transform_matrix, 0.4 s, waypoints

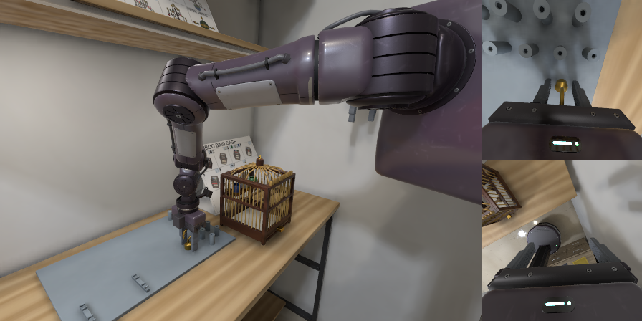R 439 -313 413, 0 0 -100, 0 -100 0, 110. L 526 341 25, 0 0 -100, -94 -33 0, 42. Base. Camera -111 544 487, 83 -50 -27, -51 -86 4
right matrix: 1.000 0.000 -0.001 0.439 0.000 -1.000 0.002 -0.313 -0.001 -0.002 -1.000 0.413; gripper: 0.110
left matrix: 0.329 -0.944 0.001 0.526 -0.944 -0.329 -0.001 0.341 0.002 0.000 -1.000 0.025; gripper: 0.042
base: 0.000 0.000 0.000

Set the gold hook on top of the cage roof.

right matrix: 1.000 0.000 -0.001 0.439 0.000 -1.000 0.002 -0.312 -0.001 -0.002 -1.000 0.413
left matrix: 0.329 -0.944 0.000 0.527 -0.944 -0.329 -0.001 0.341 0.001 0.000 -1.000 0.025; gripper: 0.002
